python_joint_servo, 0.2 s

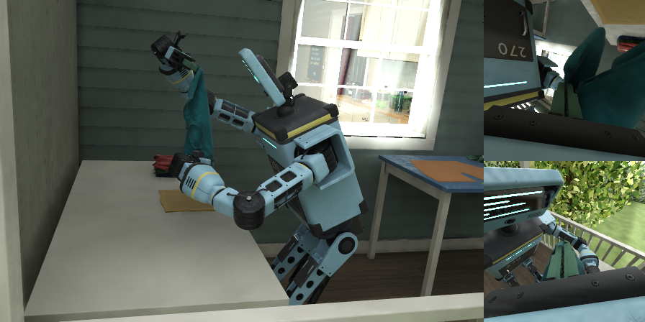R joints 129 12 -37 51 139 -107 -60, 457 -58 1404, -53 78 -32, 72 62 30, 2. L joints 88 27 -60 94 143 -76 -71, 396 -10 1061, -63 -76 -13, 77 -64 0, 3. Torso joints 413. Base. Camera 723 1634 1514, -26 -93 -26, -97 25 8
right.servo_j([2.258, 0.211, -0.640, 0.893, 2.428, -1.862, -1.050])
right.gripper.move(0.002)
left.servo_j([1.538, 0.478, -1.049, 1.643, 2.497, -1.332, -1.239])
left.gripper.move(0.003)
torso.move(0.413)
base.move(0.000, 0.000, 0.000)

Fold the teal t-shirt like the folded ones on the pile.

right.servo_j([2.258, 0.210, -0.640, 0.891, 2.429, -1.863, -1.050])
right.gripper.move(0.000)
left.gripper.move(0.002)
